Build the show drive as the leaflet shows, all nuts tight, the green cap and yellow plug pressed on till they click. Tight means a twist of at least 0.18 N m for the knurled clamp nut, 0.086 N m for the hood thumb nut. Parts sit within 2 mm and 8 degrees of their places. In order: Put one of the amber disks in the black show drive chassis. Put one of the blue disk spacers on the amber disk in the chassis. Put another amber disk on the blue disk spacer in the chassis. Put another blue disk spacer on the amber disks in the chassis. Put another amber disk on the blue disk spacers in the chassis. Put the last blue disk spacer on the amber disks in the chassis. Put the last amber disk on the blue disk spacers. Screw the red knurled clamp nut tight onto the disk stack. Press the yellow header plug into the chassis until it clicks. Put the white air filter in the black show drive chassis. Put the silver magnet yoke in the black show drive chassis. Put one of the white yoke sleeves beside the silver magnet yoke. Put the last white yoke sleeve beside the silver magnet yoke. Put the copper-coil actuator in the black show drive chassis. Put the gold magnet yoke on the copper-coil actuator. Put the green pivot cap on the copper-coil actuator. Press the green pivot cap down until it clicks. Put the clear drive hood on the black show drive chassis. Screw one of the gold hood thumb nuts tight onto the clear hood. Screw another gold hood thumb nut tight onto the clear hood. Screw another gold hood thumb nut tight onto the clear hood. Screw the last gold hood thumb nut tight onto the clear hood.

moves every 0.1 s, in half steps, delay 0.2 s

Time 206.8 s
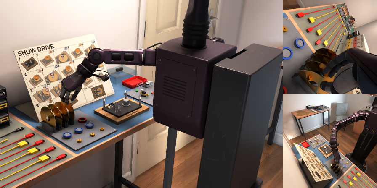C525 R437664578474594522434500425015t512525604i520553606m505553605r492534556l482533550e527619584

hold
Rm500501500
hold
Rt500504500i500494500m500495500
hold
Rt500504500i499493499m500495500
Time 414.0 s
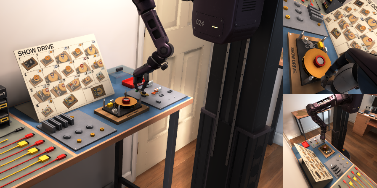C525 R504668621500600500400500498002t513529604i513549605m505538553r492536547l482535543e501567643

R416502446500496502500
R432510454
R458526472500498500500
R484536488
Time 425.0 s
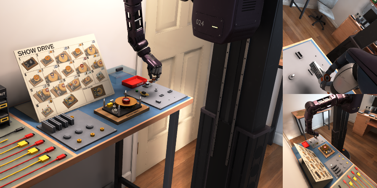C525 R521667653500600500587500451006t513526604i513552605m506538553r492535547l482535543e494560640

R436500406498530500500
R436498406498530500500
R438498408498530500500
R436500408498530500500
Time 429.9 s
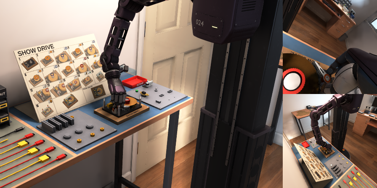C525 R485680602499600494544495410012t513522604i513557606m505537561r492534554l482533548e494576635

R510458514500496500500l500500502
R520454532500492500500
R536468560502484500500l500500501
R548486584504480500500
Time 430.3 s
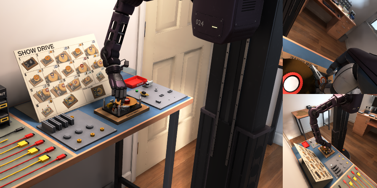C525 R486674604499600494545495411012t513522604i513557606m505537562r492534555l482533550e493570636

R554496598504476500500
R556496600504476500500
R556496600504476500500
R556496598506476500500
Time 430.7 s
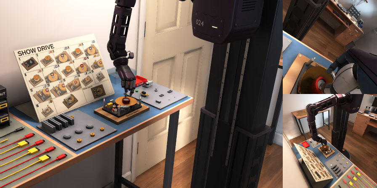C525 R495671621499600496557497418012t513522604i513557606m505537562r492534555l482533550e492563638

R554498594506478500500
R552500588504480500500
R538510564504484500500
R522518538504490498500
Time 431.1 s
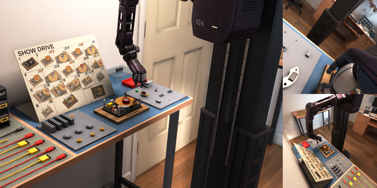C525 R506670641499600498569499428012t513522604i513557606m505537562r492534555l482533550e494562640

R510514514502496498500
hold
R500500496
hold
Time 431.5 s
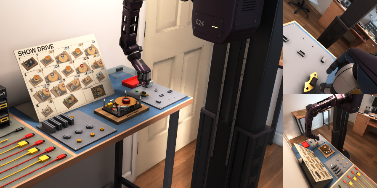C525 R510673649500600499574499432012t513522604i513557606m505537562r492534555l482533550e498567641

hold
hold
hold
R498498496
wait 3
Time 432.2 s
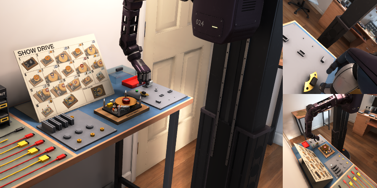C525 R510673649500600500574500432012t513522604i513557606m505537562r492534555l482533550e498567641

R504518502t500498500i500501499
R508536504500498500500
R508540504
R506532502i499501500
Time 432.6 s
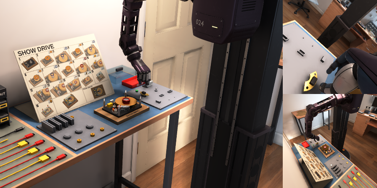C525 R510675649500600500574500433013t513521604i513557605m505537562r492534555l482533550e500571641

R504526500
R502522496
R500514496
hold
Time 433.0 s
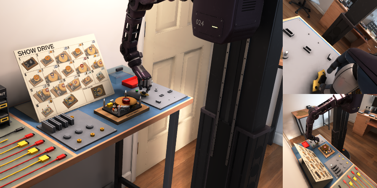C525 R511681650500600499574499433015t513520604i513558605m505537562r492534555l482533550e503577641

hold
hold
Rt500504500i500496500
hold
Rt500504500
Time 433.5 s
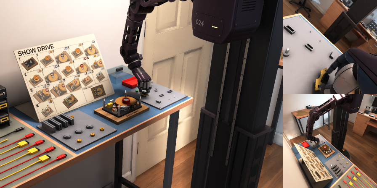C525 R511683650500600500574500433015t513520604i512558605m505537562r492534555l482533550e504579640

Rt500504500i500496500
hold
Rt500503500i501496500
Rt500502499i500498499
Rt500506498i501494498m500500499r500500499l500500499
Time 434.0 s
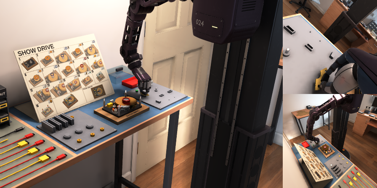C525 R511683650500600500574500433007t513525604i513554605m505537562r492534555l482533550e504579640

Rt501511497i502490497m500500497r500500497l501500498
Rt501511497
Ri501490497m500500497l501501498
Ri501489497m500500497r500500498l501500498
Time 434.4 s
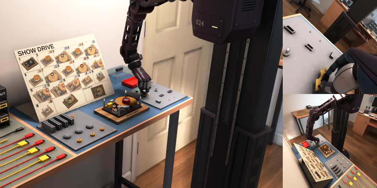C525 R511683650500600500574500433006t513526604i514552605m505537560r492534553l482533549e504579640

Rr500500498
Rt501511497m500500497r500500498l500500498
hold
R500496498m500500498r500500498l500500498
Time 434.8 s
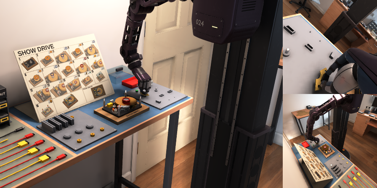C525 R511683650500600500574500433006t513526604i513552605m505537557r492534551l483533547e504579640

R500484498m500500498r500500498l500500498
R500470498
R500450496
R496438492500502500500m500501498r500501499l500501499
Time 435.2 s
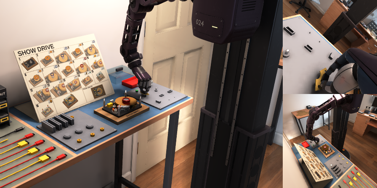C525 R511682650500600500574500433006t513526604i513552605m505537554r492534549l482533544e503578640

R482440468500510500500
R464452442500520500500
R450472422500528500500
R444488412500532498500t502511497r500501499l500501500
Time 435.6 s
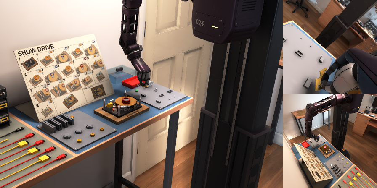C525 R509671646500600500571500430006t513526604i513552605m505538552r492534548l482534543e497565641

R442498408500534498500
R442498408500534498500
R442498408500534500500
R442498408500534500500
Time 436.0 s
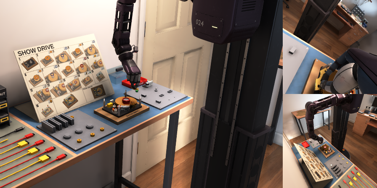C525 R496668627501600500551500414006t513526604i513552605m505538552r492535547l482535543e492560639

R442500408500534500500
R444500412500534500500
R452504422500530500500
R460512436500524500500
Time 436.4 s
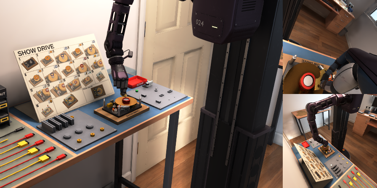C525 R486668611502600501533500405006t514527604i513552605m505538552r492535547l482535543e491560638

R476524460498514500500
R490534482
R500526496
hold
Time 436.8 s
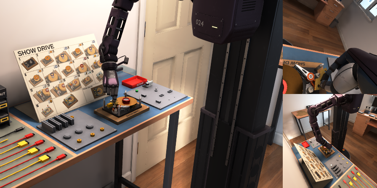C525 R479672600502600500519499402006t514527604i513552605m505538552r492535547l482535543e491566637

R502500498502500500500
hold
R502498498
hold
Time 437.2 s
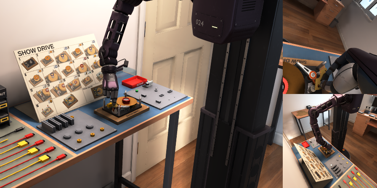C525 R479674600502600500519500402006t514527604i513552605m505538552r492535547l482535543e492570636

R500502498498498496500
R498508500498494490500
R498512500500492490500
R500512500502496494500
R502510498
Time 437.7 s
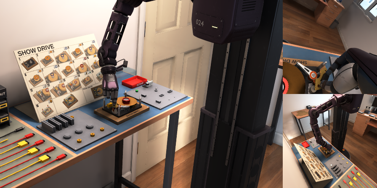C525 R479675601506600499521498402006t514527604i513552605m505538552r492535547l482535543e492572635

R502504498
hold
hold
Rt500505498i500494498
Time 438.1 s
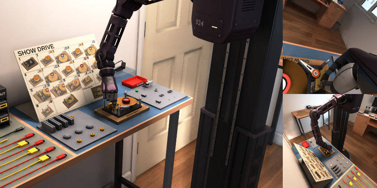C525 R479677601508600500522498403006t514527604i513552605m505538552r492535547l482535543e492574635

R500498498t499500500i500499500
R500496498t500498500i500502500
Rt500498500i500503500
hold
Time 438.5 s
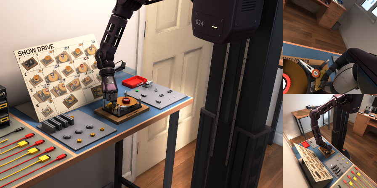C525 R479677601508600500522498403008t513525604i513553606m505538552r492535547l482535543e492574635

Rm500500501r500500501l500500501
Rt500499500i500501500m500499505r500498503l500499503
Rm500499507r500499505
Rm500499506l501498504
